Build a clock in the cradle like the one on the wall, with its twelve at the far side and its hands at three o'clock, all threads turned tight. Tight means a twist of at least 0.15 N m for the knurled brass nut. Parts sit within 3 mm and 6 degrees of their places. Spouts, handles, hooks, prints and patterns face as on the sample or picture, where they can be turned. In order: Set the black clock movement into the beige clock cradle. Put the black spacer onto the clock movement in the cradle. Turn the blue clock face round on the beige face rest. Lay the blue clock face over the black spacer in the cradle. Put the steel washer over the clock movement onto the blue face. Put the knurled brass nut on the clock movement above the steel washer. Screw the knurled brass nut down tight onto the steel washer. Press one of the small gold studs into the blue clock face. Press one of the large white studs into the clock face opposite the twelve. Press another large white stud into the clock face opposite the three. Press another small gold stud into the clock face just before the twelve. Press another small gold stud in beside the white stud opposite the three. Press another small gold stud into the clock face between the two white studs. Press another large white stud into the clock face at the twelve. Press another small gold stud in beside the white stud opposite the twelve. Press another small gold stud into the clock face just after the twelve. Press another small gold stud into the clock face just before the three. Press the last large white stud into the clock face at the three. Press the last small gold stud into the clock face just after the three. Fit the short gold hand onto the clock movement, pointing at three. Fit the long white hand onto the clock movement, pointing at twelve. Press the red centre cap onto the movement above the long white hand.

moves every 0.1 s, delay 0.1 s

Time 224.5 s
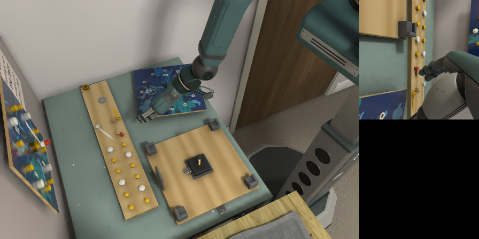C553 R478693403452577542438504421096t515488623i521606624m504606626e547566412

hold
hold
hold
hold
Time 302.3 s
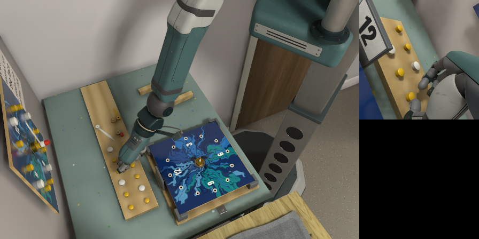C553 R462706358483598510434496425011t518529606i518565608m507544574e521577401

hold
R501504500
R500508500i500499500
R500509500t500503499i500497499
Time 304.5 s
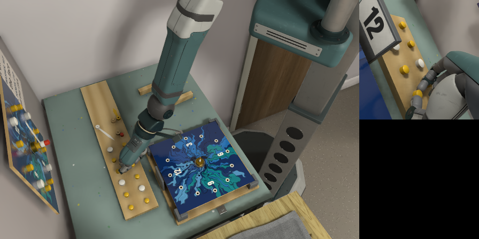C553 R462708358483598509434496425002t518534606i518559607m507544566e520579401

R513480504500499500500i500498499m500500502
R525480507500498500500
R536481510500497500500
R544484512500497500500
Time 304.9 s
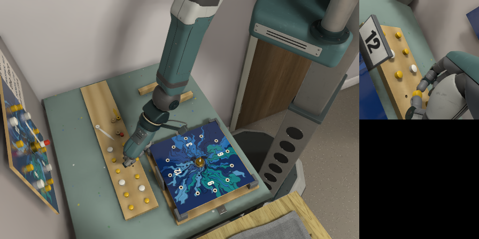C553 R468700360482598509435495424002t518534606i518559608m507544568e522568401

R548487512500496499500
R549490513501496499500t500501499
R549493513500496499500
R550495514500495500500
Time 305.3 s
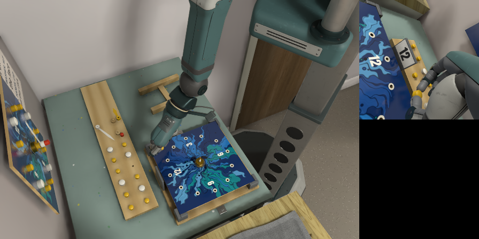C553 R488694366482598508440495420002t518534606i518559608m507544568e528557400

R551497513500494500500m500500501
R550500513500494499500
R549503513500494499500
R547507512500494499500
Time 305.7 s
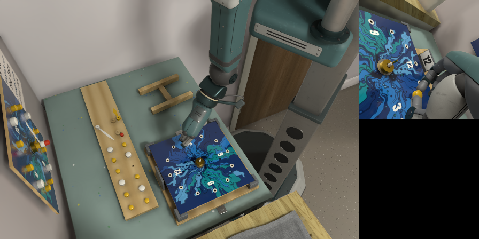C553 R509692372481598507446495416002t518534606i518559607m507544568e533553396

R542511511500494499500
R530514507500495500500
R517515504
R507509502500499499500
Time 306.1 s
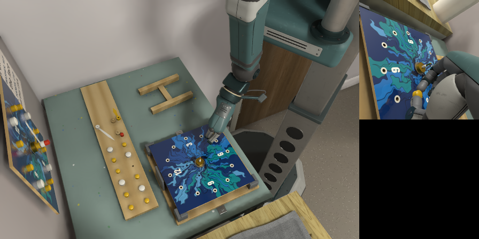C553 R526696377480598505453495412002t518534606i518559607m507544569e536558390

R503503500
hold
hold
R499504500
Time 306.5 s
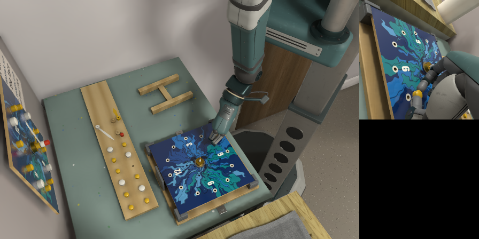C553 R528699378481598505454496411002t518534606i518559607m507544569e536561389

R499509500
R500509500
R501507500i500499500
R500504500t500501500
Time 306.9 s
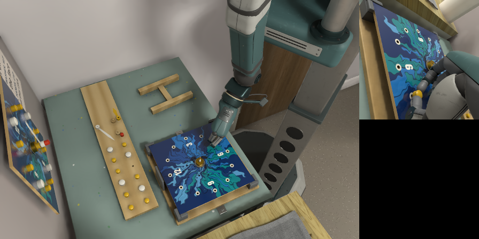C553 R528702378481598505454496411002t518534606i518559607m507544569e536564388

Rt500499500i500501500
R500499500t500497500i500503499
R500497500t500497500
R500494500
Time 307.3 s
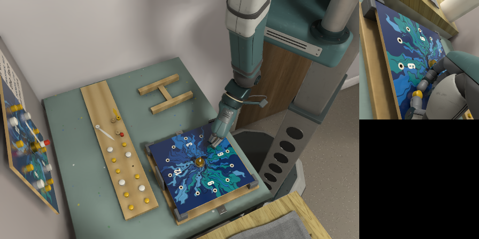C553 R528703377481598505454496411004t518533606i518560608m507544569e536565388

R500492501499502499500t500505501i500496501m499500506
R499494501495514490500t500505500i500496501
R498497501492525482500t500504500i500496501
R497498501495519486500t500502500i501495500
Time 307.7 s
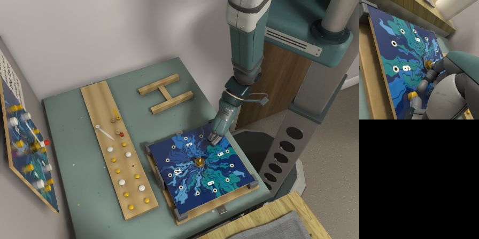C553 R528700377488599504446496416002t518534607i518559608m506543573e536562389

R499499501498507495500t500502500i501495500
Ri501494499
R500500500500500500500t500499499i500498499
Rt500500499i500498499m500500498
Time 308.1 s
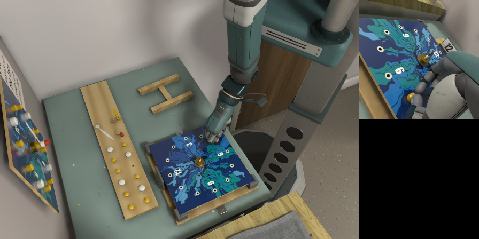C553 R528700377500600500432500427000t518537606i519554608m506543574e535560390

Rt500503500i500498500m501500500
R500501500
R500505500t500504500m500500501
R501509501t500504500
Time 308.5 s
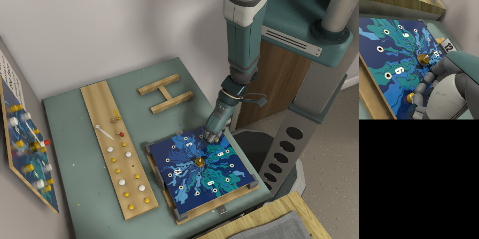C553 R528700377500600500432500427000t518538606i519552608m507543574e535560391

R500510501t500501499i500498499
R501512501t501503498i501495498m500500498
R501512501t501506497i501493497m500500497
Rt501508497i501492497m500500497
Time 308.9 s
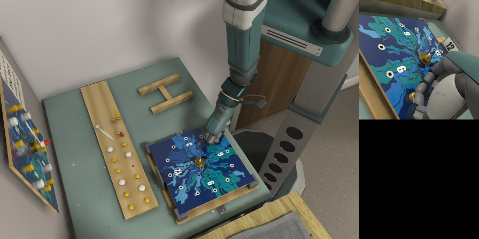C553 R528702377500600499432499427000t517539604i519551606m506543574e534562390

R501510501t501508498m500500497
Rm500500497
R500508501i499494499
R500501501t501504500i498498500m500499500
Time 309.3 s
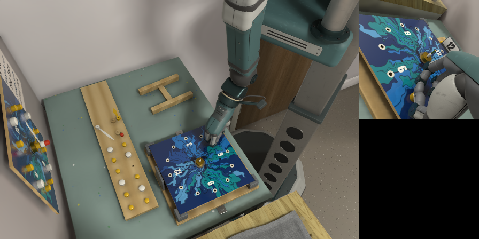C553 R528702377500600499432499427000t517540603i522549604m506544570e535563390

R499493501t501497502i497505502m500500503
R490488500501500501500t501490501i497516503m500500505
R479486499501500503500t500489501i498517502
R466487497502501504500t500489502i498512501
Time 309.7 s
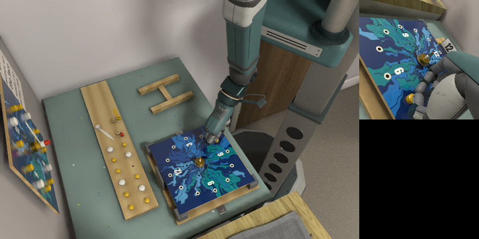C553 R526699377500600500432500427000t518537605i519555607m506543572e535559391

R456489495502501504500
R452491494503501504500t500497501
R451493495503500505500
R450495495503500505500
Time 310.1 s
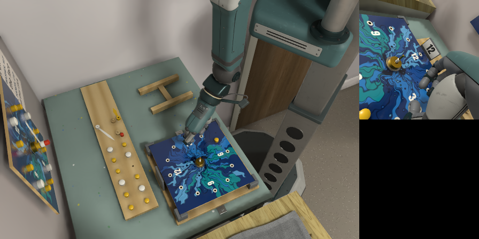C553 R509695375494600503431498427014t518526607i517567608m506543574e531554398

R449498495503500505500
R450502495503500505500
R451504495503499505500
R451508495503499504500
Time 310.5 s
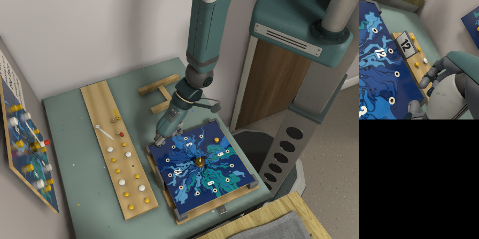C553 R487694372487599508432497427014t517526607i517567608m506543574e526556403

R452511495503498504500
R455517495503498505500
R459522496503498505500
R471522497502498503500
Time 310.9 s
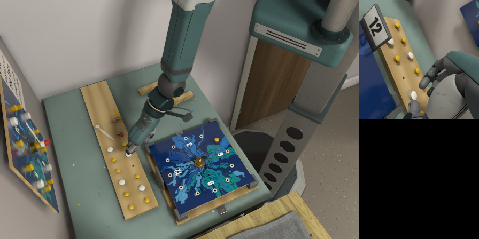C553 R466699369481597512434496425014t517526607i517567608m506543574e520566405

R483518498501499502500
R493511499
hold
hold
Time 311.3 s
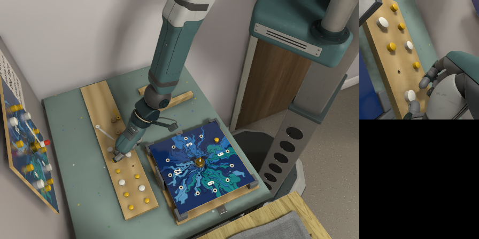C553 R457706368478597514435496424014t517526607i517567608m506543574e518576405

hold
R500504501
R500508501t500501500
R500509501t500503499i500497499m500500499
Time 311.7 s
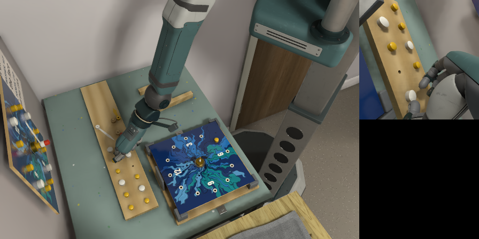C553 R457707368478597514435496424014t517526607i517567608m506543574e518577405

R500507500t500501500i500499500m500500501
Rt500502499i500498499m500501500
Rt500504499i500497499m500500497
R500502500
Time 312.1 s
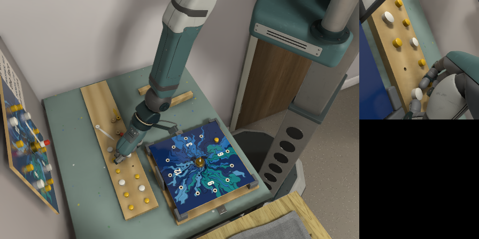C553 R457710368478597514435496424011t517528606i517566607m506543574e517580405

Rt501504499i501496499m500500497
Rt501504499i501496499m500500497
Rm500500497
Rt501504500i500497499m500500497
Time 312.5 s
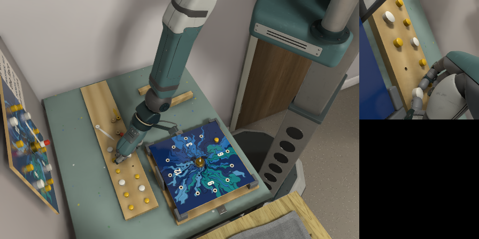C553 R457710368478597514435496424006t517532605i518562606m506544570e517580405

Ri500496499m500500497
Rm500500497
Rt501504499m500500497
Rt501505499i501495499
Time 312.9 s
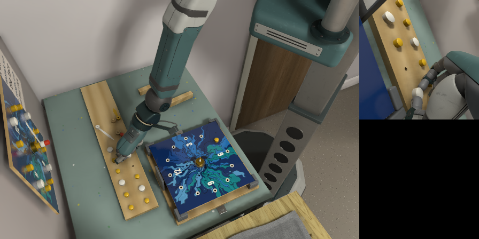C553 R457710368478597514435496424005t517533605i518561607m506544566e517580405

Rm500501498
Rt501504499i501496499
R500499500t500503499i500497499m500501499
R500495500t500502499i500498499
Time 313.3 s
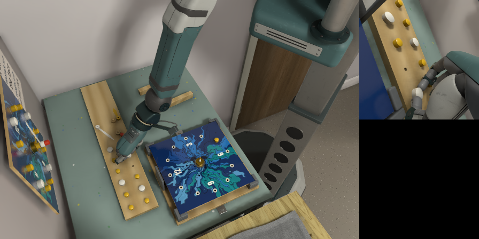C553 R457710368478597513435496424005t517533606i518561607m506545563e517580405

R500488500m500500501
R502483501t500501500i500499500m500499503
R508481501500499500500m500499504
R518481500500498500500i500498499
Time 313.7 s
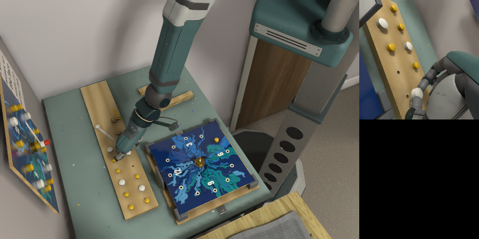C553 R458705368478597513435496424005t517533606i518562608m506544565e518576405

R530481499500496500500m500500502
R541483499500495500500
R547486499500495500500
R549489499500494500500i500499500m500500501
